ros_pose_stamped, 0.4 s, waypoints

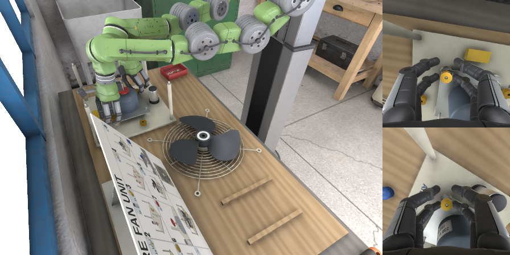R 583 5 59, -17 -6 -98, -61 79 5, 21, tips 18 -18 146, 18 18 146, -18 19 147, -18 -18 146. L 721 159 59, 16 4 -99, 25 -97 0, 26, tips 18 21 147, 18 -20 146, -18 -22 147, -18 22 146. Base. Camera 670 866 630, -26 -67 -69, -94 35 1
right_pose: {position: {x: 0.5834, y: 0.0049, z: 0.0591}, orientation: {x: 0.321, y: -0.943, z: 0.003, w: 0.089}}
right_gripper: {position: 0.0205}
right_thumb: {thumb_x: 0.0184, thumb_y: -0.0184, thumb_z: 0.1464}
right_index: {index_x: 0.0184, index_y: 0.0181, index_z: 0.1464}
right_middle: {middle_x: -0.0184, middle_y: 0.0190, middle_z: 0.1467}
right_ring: {ring_x: -0.0184, ring_y: -0.0179, ring_z: 0.1462}
left_pose: {position: {x: 0.7213, y: 0.1587, z: 0.0588}, orientation: {x: -0.989, y: -0.124, z: -0.083, w: 0.010}}
left_gripper: {position: 0.0256}
left_thumb: {thumb_x: 0.0185, thumb_y: 0.0214, thumb_z: 0.1466}
left_index: {index_x: 0.0184, index_y: -0.0202, index_z: 0.1463}
left_middle: {middle_x: -0.0184, middle_y: -0.0218, middle_z: 0.1466}
left_ring: {ring_x: -0.0184, ring_y: 0.0218, ring_z: 0.1465}
base: {forward: 0.0000, left: 0.0000, turn_left: 0.000}

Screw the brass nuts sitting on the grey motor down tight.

right_pose: {position: {x: 0.5800, y: 0.0106, z: 0.0582}, orientation: {x: 0.130, y: -0.987, z: -0.014, w: 0.089}}
right_gripper: {position: 0.0285}
right_thumb: {thumb_x: 0.0184, thumb_y: -0.0224, thumb_z: 0.1464}
right_index: {index_x: 0.0184, index_y: 0.0221, index_z: 0.1464}
right_middle: {middle_x: -0.0184, middle_y: 0.0207, middle_z: 0.1450}
right_ring: {ring_x: -0.0184, ring_y: -0.0196, ring_z: 0.1452}
left_pose: {position: {x: 0.7213, y: 0.1586, z: 0.0577}, orientation: {x: -0.989, y: -0.122, z: -0.081, w: 0.011}}
left_gripper: {position: 0.0278}
left_thumb: {thumb_x: 0.0185, thumb_y: 0.0224, thumb_z: 0.1468}
left_index: {index_x: 0.0184, index_y: -0.0222, index_z: 0.1468}
left_middle: {middle_x: -0.0184, middle_y: -0.0230, middle_z: 0.1469}
left_ring: {ring_x: -0.0184, ring_y: 0.0228, ring_z: 0.1467}
base: {forward: -0.0001, left: 0.0002, turn_left: 0.000}
